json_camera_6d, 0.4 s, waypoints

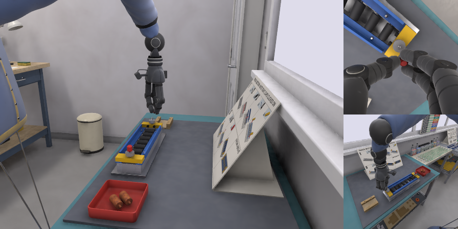R -66 -25 1117, 0 95 30, -43 -27 86, 0, tips 0 -12 176, 15 7 176, -15 12 178. Base. Camera 442, 1 -95 -30
{"arm": {"position": [-0.066, -0.025, 1.117], "rotation": [-0.903, 0.126, -0.411, -0.429, -0.275, 0.860], "gripper": 0.000, "thumb": [0.000, -0.012, 0.176], "index": [0.015, 0.007, 0.176], "middle": [-0.015, 0.012, 0.178]}, "base": [0.000, 0.000, 0.000]}

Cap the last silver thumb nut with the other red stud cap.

{"arm": {"position": [-0.078, -0.024, 1.113], "rotation": [-0.903, 0.114, -0.414, -0.429, -0.277, 0.860], "gripper": 0.000, "thumb": [0.000, -0.008, 0.174], "index": [0.015, 0.006, 0.176], "middle": [-0.015, 0.005, 0.176]}, "base": [0.000, 0.000, 0.000]}
